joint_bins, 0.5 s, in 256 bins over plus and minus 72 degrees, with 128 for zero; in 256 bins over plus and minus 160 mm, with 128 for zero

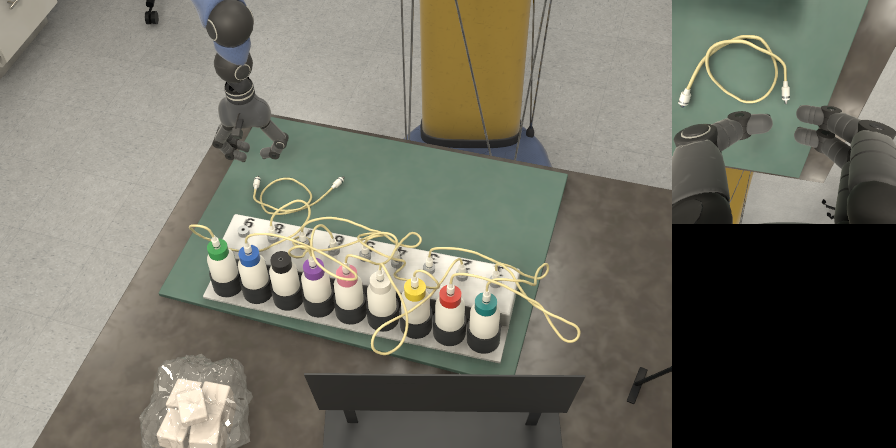R joints 111 58 -127 101 -69 7 -134, 730 -484 88, 0 1 -100, -9 -100 -1, 27, tips 0 -25 159, 15 24 160, -15 24 160. Torso joints 785. Base. Camera 2120 -38 1548, -63 -13 -77, -10 99 -8

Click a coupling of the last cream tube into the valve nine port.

127 127 128 125 129 129 119 45 128 128 128 128 128 128 128 128 128 128 128 128 128
